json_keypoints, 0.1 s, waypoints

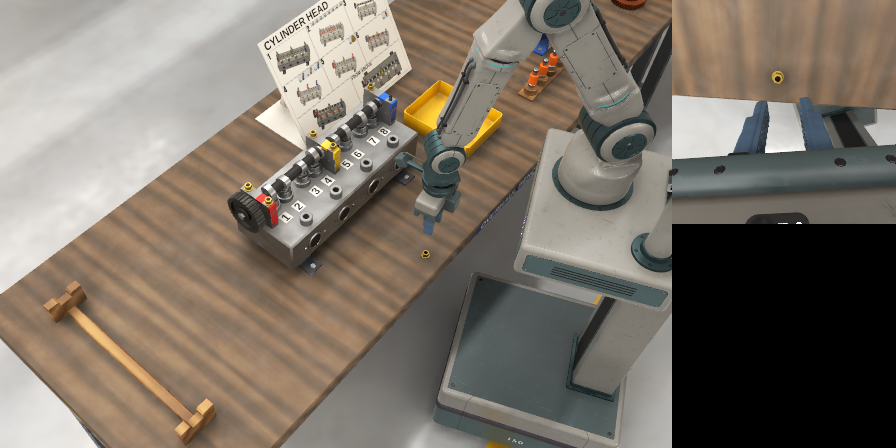R 353 162 111, -1 0 -100, -21 -98 0, 29. Base. Camera 246 1096 1312, 20 -57 -80, -94 -33 0
{"arm": {"points": [354.1, 162.7, 230.5, 358.3, 186.5, 110.4, 347.9, 138.4, 110.6]}, "base": [0.0, 0.0, 0.000]}

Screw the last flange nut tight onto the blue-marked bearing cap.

{"arm": {"points": [360.1, 176.2, 180.1, 356.2, 199.9, 59.9, 362.1, 151.1, 60.2]}, "base": [0.1, 0.0, 0.001]}
